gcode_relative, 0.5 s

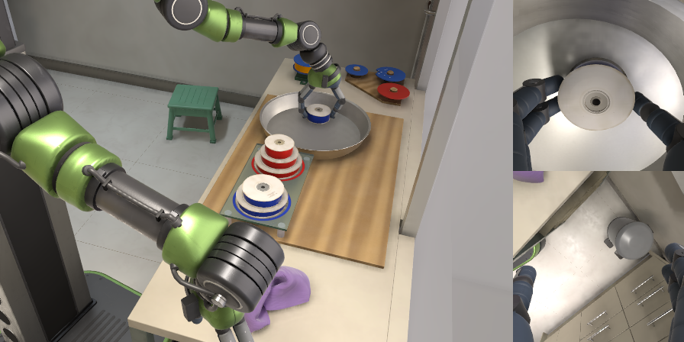R 646 -183 134, 10 -1 -100, 91 -41 9, 126, tips 0 -75 146, 12 74 147, -12 74 147. L 442 647 36, -1 0 -100, 91 42 -1, 63, tips 0 39 145, 12 -42 147, -12 -40 147. Base. Camera 868 -524 779, -37 70 -62, 87 49 4

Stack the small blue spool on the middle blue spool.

T2 G91 G1 X5.1 Y-41.8 Z74.0 A0.0 B-0.4 C-5.3 S48.1
T2 M100 (middle) 0.0 0.9 0.0
